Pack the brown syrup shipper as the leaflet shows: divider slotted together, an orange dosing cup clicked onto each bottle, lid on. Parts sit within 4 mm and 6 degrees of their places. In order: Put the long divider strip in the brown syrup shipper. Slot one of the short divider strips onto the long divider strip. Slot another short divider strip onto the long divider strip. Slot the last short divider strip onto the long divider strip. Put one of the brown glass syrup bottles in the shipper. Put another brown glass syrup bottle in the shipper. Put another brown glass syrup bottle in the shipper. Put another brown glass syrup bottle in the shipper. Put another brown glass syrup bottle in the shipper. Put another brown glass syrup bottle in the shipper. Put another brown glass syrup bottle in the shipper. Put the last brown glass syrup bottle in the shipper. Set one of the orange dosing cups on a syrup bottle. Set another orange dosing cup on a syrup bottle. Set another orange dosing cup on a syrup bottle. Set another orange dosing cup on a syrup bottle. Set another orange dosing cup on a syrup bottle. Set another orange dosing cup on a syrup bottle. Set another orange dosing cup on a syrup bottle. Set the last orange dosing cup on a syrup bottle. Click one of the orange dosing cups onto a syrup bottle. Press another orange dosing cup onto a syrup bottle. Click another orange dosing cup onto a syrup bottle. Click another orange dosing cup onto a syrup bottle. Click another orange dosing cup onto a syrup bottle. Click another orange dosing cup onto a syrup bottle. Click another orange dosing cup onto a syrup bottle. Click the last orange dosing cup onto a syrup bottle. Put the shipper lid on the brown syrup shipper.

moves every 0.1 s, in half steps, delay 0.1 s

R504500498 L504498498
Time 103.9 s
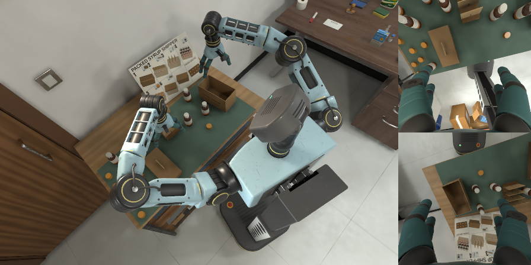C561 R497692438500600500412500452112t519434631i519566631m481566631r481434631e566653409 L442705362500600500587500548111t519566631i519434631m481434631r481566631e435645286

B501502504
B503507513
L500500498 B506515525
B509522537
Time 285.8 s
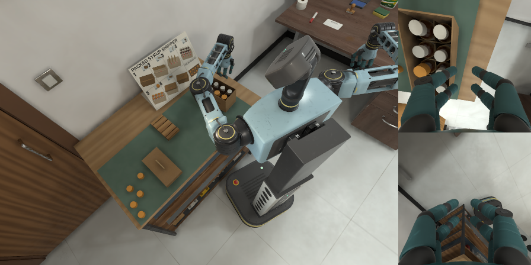C561 R687745467500600500514500401020t519482631i519518631m481518631r481482631e676678391 L511745476500600500556500583024t519520630i519479631m481480631r481520631e480693405

L492486479
L485478458500502500500
L472482428500504500500
L463496403500506500500
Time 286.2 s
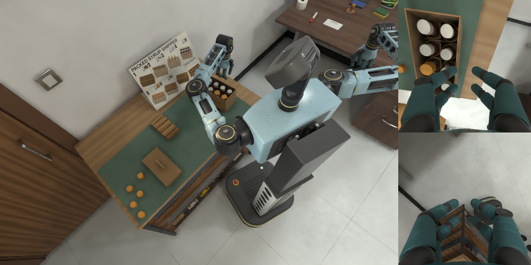C561 R687745467500600500514500401020t519482631i519518631m481518631r481482631e676678391 L509743472500600501557499582024t519520630i519479631m481480631r481520631e476693404

L457510388
L456518384498506500500
L456524384
L457530386496506500500
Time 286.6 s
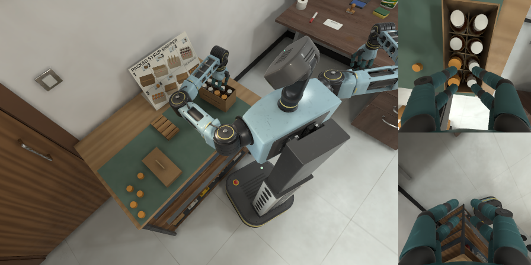C561 R686745466500600500514500401020t519482631i519518631m481518631r481482631e676678391 L502745453500600502559499580024t519520630i519479631m481480631r481520631e458695392

L457532386496506500500
L457536386496506500500
L457540388496506500500
L459544390
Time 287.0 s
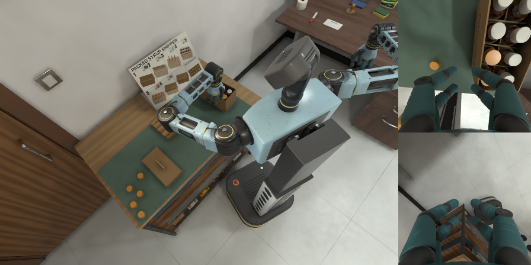C561 R686745466500600500515500401020t519482631i519518631m481518631r481482631e676678391 L494751433500600501562499578024t519520630i519479631m481480631r481520631e445699376

L460550394498504500500
L464554401498504500500
L471558420498504500500
L479556441498504500500
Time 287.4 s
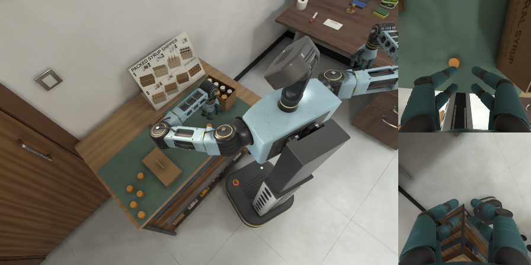C561 R686745466500600500514500401020t519482631i519518631m481518631r481482631e676678391 L487760415500600501564499577024t519520630i519479631m481480631r481520631e438701358

L486548464
L492534481
L497520492
hold
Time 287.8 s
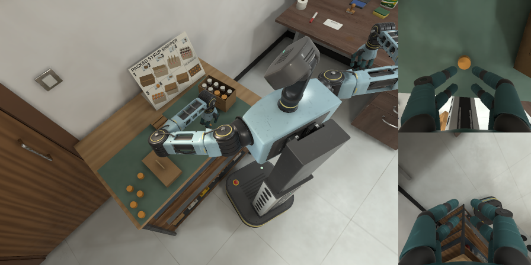C561 R686745466500600500514500401020t519482631i519518631m481518631r481482631e676678392 L484768409500600500565500576024t519520630i519479631m481480631r481520631e437703350

hold
hold
L491516505
L484534512
L482548512
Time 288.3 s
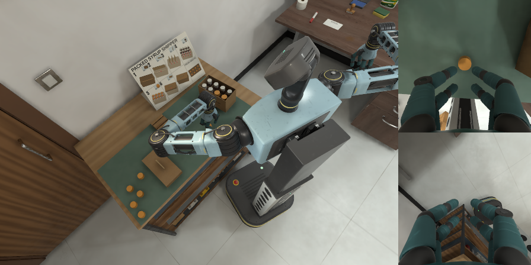C561 R686745466500600500514500401020t519482631i519518631m481518631r481482631e676678391 L484770410500600500565500576024t519520630i519479631m481480631r481520631e437704351

L487550507
L494542503
L496532500t500497500i500504500m500504500r500495500
L498518498
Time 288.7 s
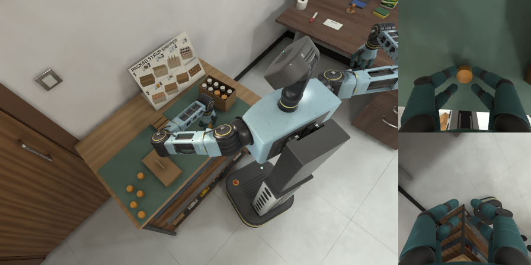C561 R686745466500600500514500401020t519482631i519518631m481518631r481482631e676678391 L482778412500600500565500576024t519520630i519479631m481480631r481520631e438706351

Lt500497500i500504500
L500502498t500497500i500504500m500504500r500495500
Lt500497500i500504500m500504500r500496500
Lt500497500i500504500r500495500
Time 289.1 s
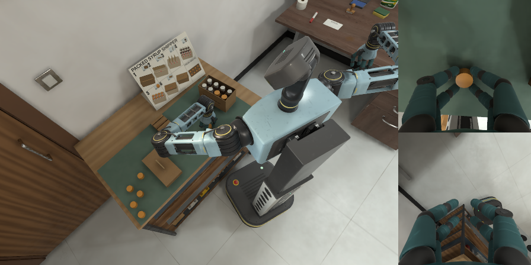C561 R686745466500600500514500401020t519482631i519518631m481518631r481482631e676678391 L482780412500600500565500576017t519517630i519483631m481483631r481515631e438707351

Lt500497500i500499500m500499500r500501500
Lt500496501i500499500
Lt500499500i500505499m500504499r500495499
Lt500497498i500511496m500510496r500490496
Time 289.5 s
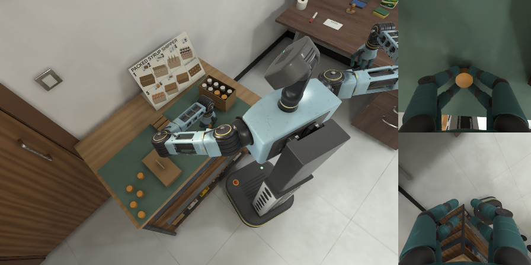C561 R686745466500600500514500401020t519482631i519518631m481518631r481482631e676678391 L482780412500600500565500576013t519514631i519484631m481484631r481515631e438707351

L498496496t500498498i500510497m500509497r500491497
L500472498i500507498m500507498r500493498
L500442500i500506498m500505499
L505410513
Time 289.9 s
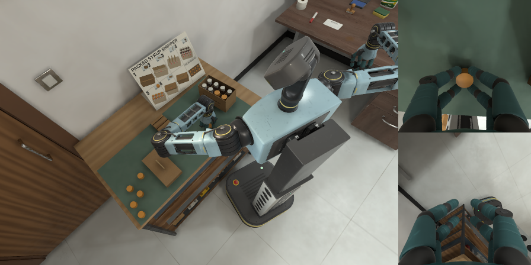C561 R686745466500600500514500401020t519482631i519518631m481518631r481482631e676678391 L482778412500600500565500576010t519513630i519487631m481487630r481513631e437705351

L509392525t500497499i500507498m500505499r500492497
L516388548i500508497m500507498r500490496
L524396567t499496499m500507497e511472574
L531414590e524474598
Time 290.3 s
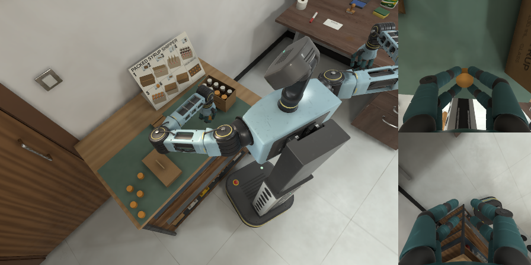C561 R686745466500600500514500401020t519482631i519518631m481518631r481482631e676678391 L483761416500600500565500576009t519513630i519487631m481487631r481513631e437701355

L538430603i500508497
L541448612
L542460616m500505498
L544470618
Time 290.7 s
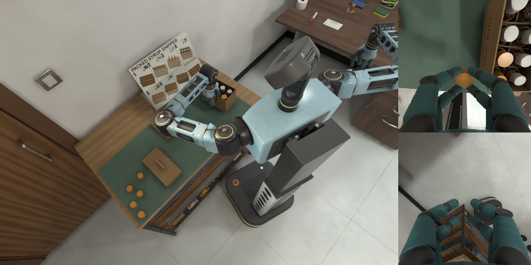C561 R686745467500600500514500401020t519482631i519518631m481518631r481482631e676678391 L490748434500600499565500576009t519512630i519487631m481488630r481512631e443697373

L542478616m500506498
L540488606
L532498588
L523508561
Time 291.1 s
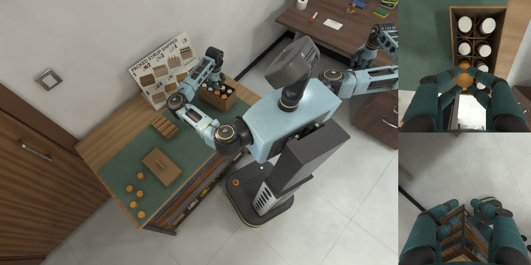C561 R686745466500600500514500401020t519482631i519518631m481518631r481482631e676678391 L498744455500600498565501576007t518511630i519487631m481489629r481512631e457695391

L512514536t500498499
L504512515
hold
hold
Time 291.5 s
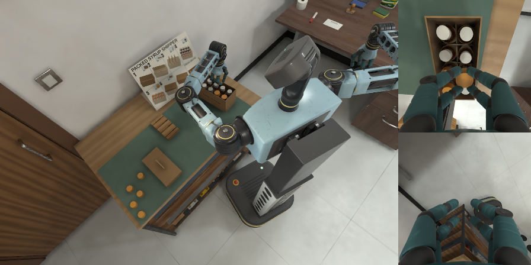C561 R686745466500600500514500401020t519482631i519518631m481518631r481482631e676678391 L501746464500600499565500576007t519511629i519487631m481490629r481512631e464695397

hold
L485508510
L471516523500500498500
L469524524
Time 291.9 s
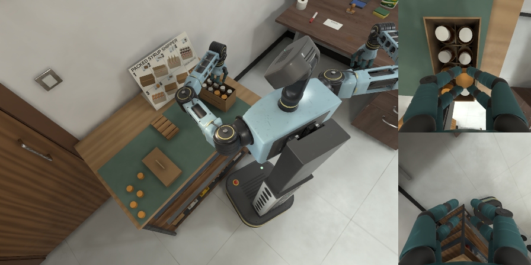C561 R686745466500600500514500401020t519482631i519518631m481518631r481482631e676678391 L501746465500600500565500576006t519510629i519487631m481490629r481512631e464695397

L476524519498500498500
L487522510
L494516503
L498512498
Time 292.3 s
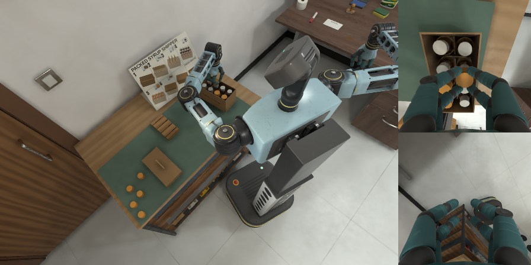C561 R686745466500600500514500401020t519482631i519518631m481518631r481482631e676678391 L496751469502600498565500576007t519511630i519488630m481490629r481512631e467696398

L500510496
L500508496
L500508496
L498508498
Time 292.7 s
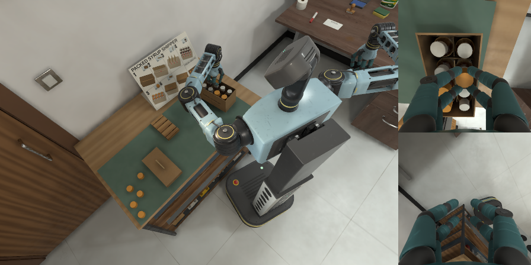C561 R686745466500600500514500401020t519482631i519518631m481518631r481482631e676678391 L496753469501600499565500576008t519512630i519488630m481489630r481512631e467697398

L498508498
L498506498
L498506496
hold
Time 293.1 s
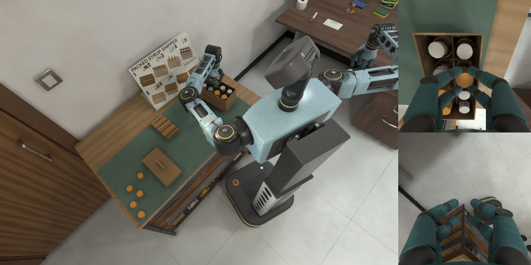C561 R686745466500600500514500401020t519482631i519518631m481518631r481482631e676678391 L496754469501600499565500576008t519512630i519488630m481489630r481512631e467698398

hold
hold
L500498496
L502498496t499500500i500504498m500502499r500496498
L507498493t499505501i500497500m500495501r500503500
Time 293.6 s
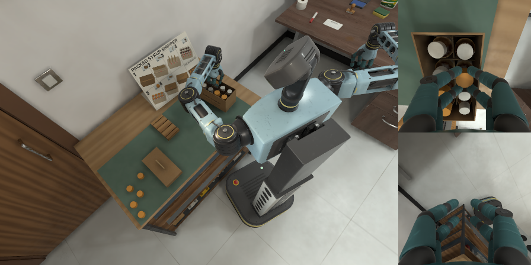C561 R686745466500600500514500401020t519482631i519518631m481518631r481482631e676678391 L496755469501600499565500576008t519512630i519488630m481489630r481512631e467698398

L509498489t499508501i500492500m500491501r500508500
L507498489t499508501i500491500m500490501r500509500
L505492491t500508501i500492501m500491501r500508500
L501472490t500507502m500495501r500506501
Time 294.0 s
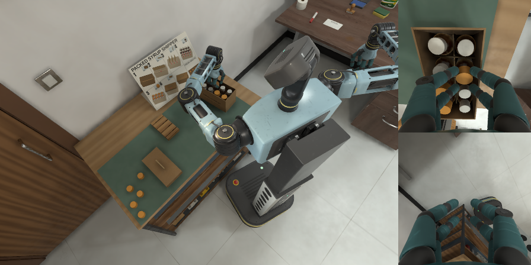C561 R686745466500600500515500401020t519482631i519518631m481518631r481482631e676678391 L497755468501600499565500576020t519517630i519481630m481481631r481517630e466698398

L494448483t500506501i500499500m500499500r500505501
L475436457502500500500m500501500r500502500
L457440424t500499500i500501500r500499500
L442454398t500497500
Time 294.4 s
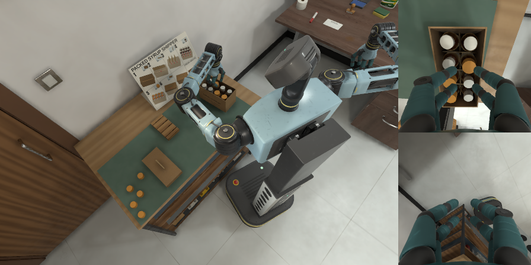C561 R687746467500600499514499401020t519482631i519518631m481518631r481482631e676678391 L495746464501600500565499576028t519524631i519479631m481479631r481522631e462695396

R497496496 L435470387500500500500
L435484383
L435492383
L435496383
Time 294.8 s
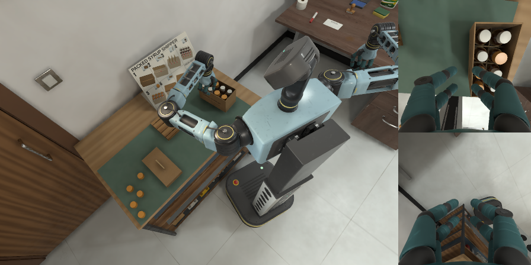C561 R686745466500600500514500401020t519482631i519518631m481518631r481482631e676678391 L484741444501600502565498576025t519521631i519479631m481479631r481521631e447694380

L435500383
L434504383
L434506383
L434508383
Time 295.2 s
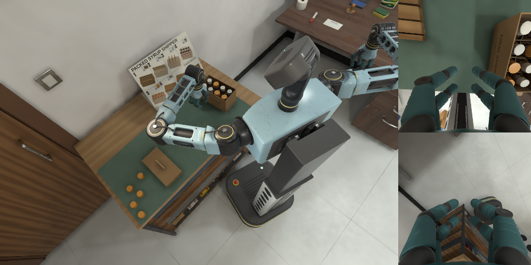C561 R686745466500600500514500401020t519482631i519518631m481518631r481482631e676678391 L472741424501600502565498576025t519520631i519479631m481479631r481521631e437694358

L435510383
L435512383
L435512383
L435512383
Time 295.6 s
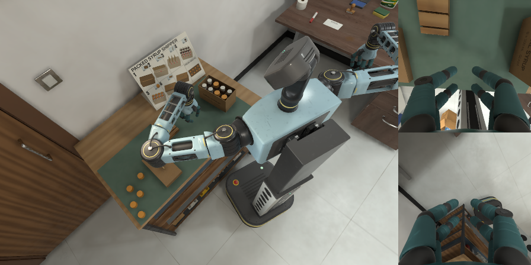C561 R686745466500600500514500401020t519482631i519518631m481518631r481482631e676678392 L459743401501600501565498576025t519520631i519479631m481479631r481521631e435689327

L435512383
L435514383
L435516385e564466385
L435516385e573466396
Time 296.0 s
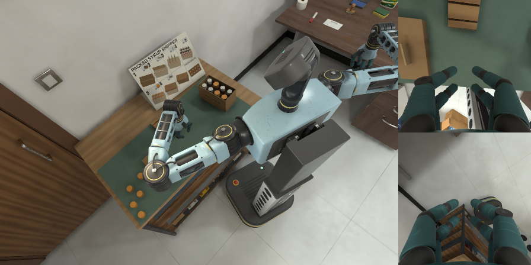C561 R686745466500600500514500401020t519482631i519518631m481518631r481482631e676678392 L448745383501600501565499576025t519520631i519479631m481479631r481521631e441684309

L437516388e576470408
L437516388e573470426
L437516388e572474436
L437518388
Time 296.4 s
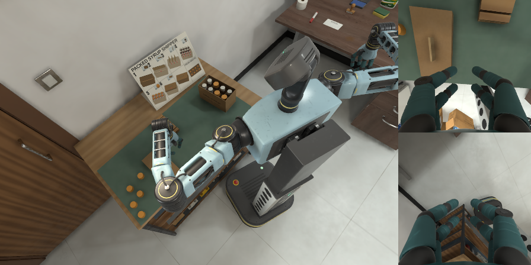C561 R686745466500600500514500401020t519482631i519518631m481518631r481482631e676678392 L435749360501600501565498576025t519520631i519479631m481479631r481521631e458677289

L437520388
L437520388
L437520388e543492475
L435520387e535500480
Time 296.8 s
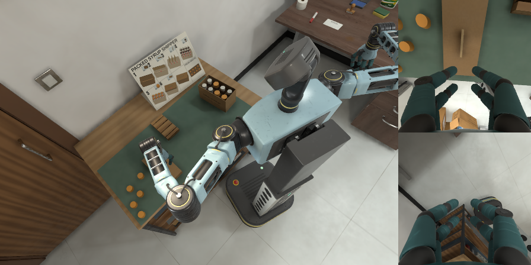C561 R686745466500600500514500401020t519482631i519518631m481518631r481482631e676678392 L425752343501600501565498576025t519520631i519479631m481479631r481521631e466674284

L437522390e526502485
L437524390e515508490
L437526390
L437528390
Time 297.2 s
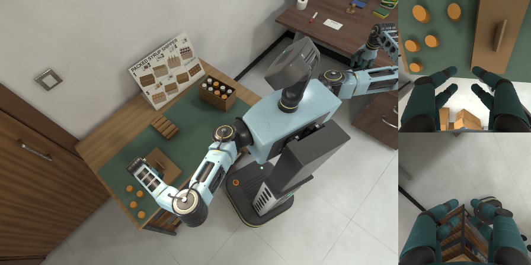C561 R686745466500600500514500401020t519482631i519518631m481518631r481482631e676678392 L413756323501600501565498576025t519520631i519479631m481479631r481521631e471674281

L437530392
L438532394
L440536398e477532509
L448540413
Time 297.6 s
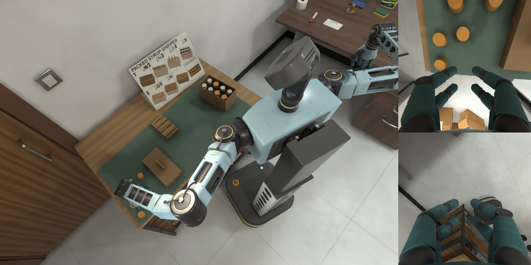C561 R686745466500600500514500401020t519482631i519518631m481518631r481482631e676678392 L402761303501600501565498576025t519520631i519479631m481479631r481521631e469677281

L458540430
L471536454
L483530474
L491518491
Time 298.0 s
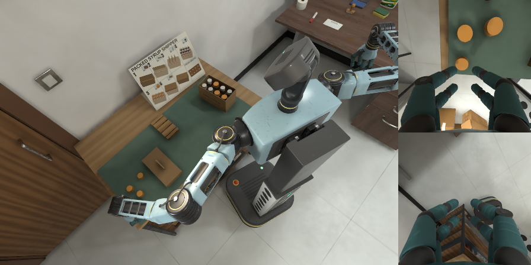C561 R686745466500600500514500401020t519482631i519518631m481518631r481482631e676678392 L395768290501600501565498576025t519520631i519479631m481479631r481521631e465683283

L496508500
hold
hold
hold
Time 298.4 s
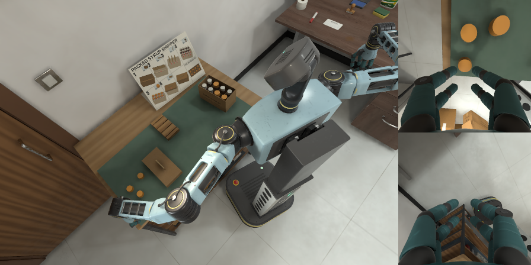C561 R686745466500600500514500401020t519482631i519518631m481518631r481482631e676678392 L394770290501600501565499576025t519520631i519479631m481479631r481521631e463684284

hold
hold
L502500502
L502502504
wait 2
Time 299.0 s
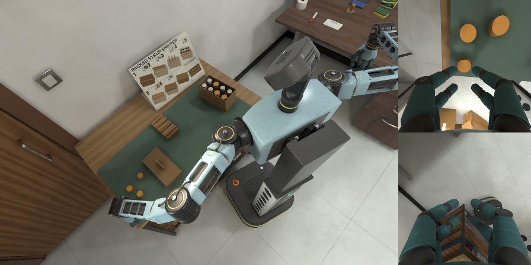C561 R686745466500600500514500401020t519482631i519518631m481518631r481482631e676678392 L394770290501600500565499576025t519520631i519479631m481479631r481521631e463684284

hold
L491512507
L484528512500500502500
L484540512
L489544509
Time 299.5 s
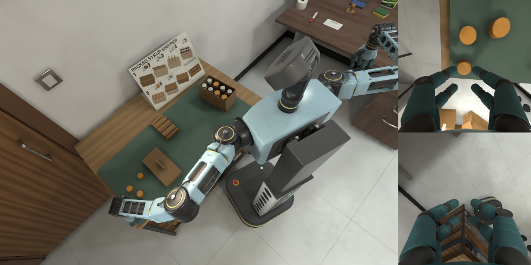C561 R686745466500600500514500401020t519482631i519518631m481518631r481482631e676678392 L393773291501600500565499576025t519520631i519479631m481479631r481521631e462685285

L495536505
L500526502t500494500i500505500m500505500r500495500
L500514502
L502508500t500494500i500505500r500495500
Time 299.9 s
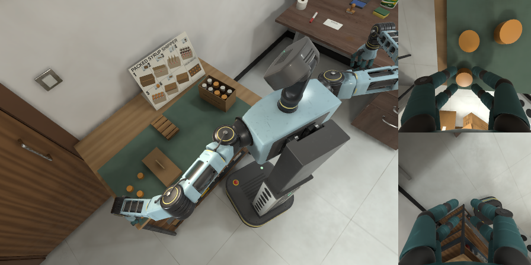C561 R686745466500600500514500401020t519482631i519518631m481518631r481482631e676678392 L392779292500600500565500576023t519520631i519480631m481480631r481520631e459687288

Lt500494500i500505500m500505500r500495500
Lt500498500i500505500m500502500r500495500
Li500501500m500499500r500495500
Lt500496499i500504499m500504499r500497499
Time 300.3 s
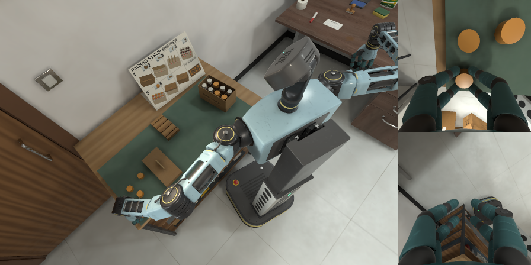C561 R686745466500600500514500401020t519482631i519518631m481518631r481482631e676678392 L392780292500600500565500576012t519513632i519485632m481484631r481514631e458687288

Lt500493497i500509496m500509496r500492496
Lt500492497i500511496m500512496r500491496
hold
L500496502i500508497m500508497r500493497
